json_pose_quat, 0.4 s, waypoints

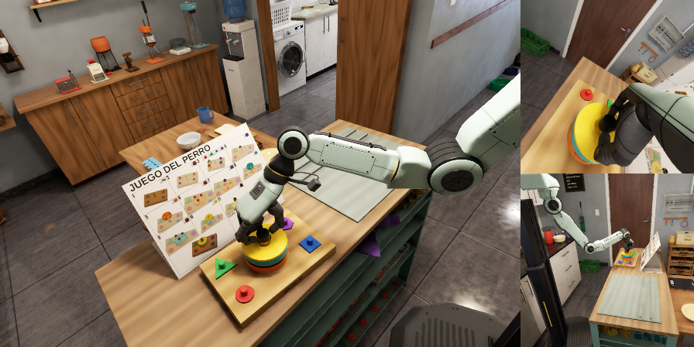R 670 239 1009, 0 -1 -100, 60 80 -1, 21, tips 22 28 129, 22 84 131, 8 52 89, -13 49 79. Base. Camera 388 665 1590, 42 -69 -59, -89 -43 -13
{"arm": {"position": [0.670, 0.239, 1.009], "rotation": [0.003, 0.319, 0.948, -0.004], "gripper": 0.021, "thumb": [0.022, 0.028, 0.129], "index": [0.022, 0.084, 0.131], "middle": [0.008, 0.052, 0.089], "ring": [-0.013, 0.049, 0.079]}, "base": [0.000, 0.000, 0.000]}

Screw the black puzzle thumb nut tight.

{"arm": {"position": [0.670, 0.241, 1.009], "rotation": [0.001, 0.179, 0.984, 0.000], "gripper": 0.014, "thumb": [0.022, 0.032, 0.129], "index": [0.023, 0.078, 0.130]}}
